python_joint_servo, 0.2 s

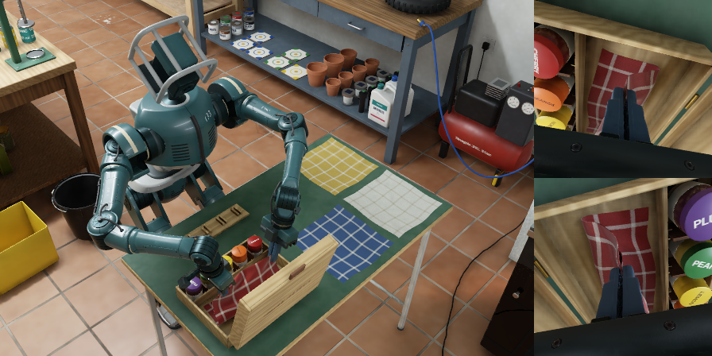R joints 84 43 -77 74 -86 91 -59, 557 -246 93, 0 22 -98, -100 -1 0, 2. L joints 99 3 -104 56 -65 71 -40, 561 -55 94, 1 -27 -96, 100 1 1, 2. Torso joints 265. Base. Camera 1345 -798 1333, -56 51 -65, 68 74 0
right.servo_j([1.467, 0.745, -1.344, 1.294, -1.501, 1.587, -1.031])
right.gripper.move(0.002)
left.servo_j([1.724, 0.044, -1.822, 0.975, -1.130, 1.239, -0.706])
left.gripper.move(0.002)
torso.move(0.265)
base.move(0.000, 0.000, 0.000)

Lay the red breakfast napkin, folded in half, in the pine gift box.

right.servo_j([1.490, 0.751, -1.335, 1.306, -1.491, 1.614, -1.020])
right.gripper.move(0.004)
left.servo_j([1.750, 0.052, -1.814, 0.996, -1.123, 1.258, -0.690])
left.gripper.move(0.000)
